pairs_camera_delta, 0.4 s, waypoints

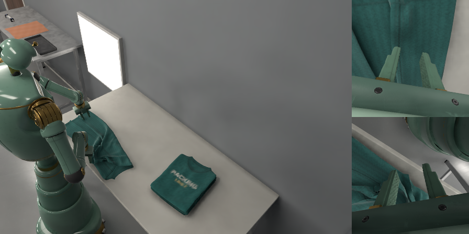R -555 273 1741, -4 73 68, -100 -2 -5, 40. L -661 -2 2071, 8 66 75, 83 -45 31, 33. Base. Camera 1496, 5 -73 -68

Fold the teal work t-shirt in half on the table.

R: position x=+22 y=+16 z=-5 rotation rx=+4.1 ry=+0.7 rz=-12.3 grip=+3 | L: position x=-40 y=+4 z=-25 rotation rx=+6.2 ry=+3.3 rz=-6.6 grip=+4
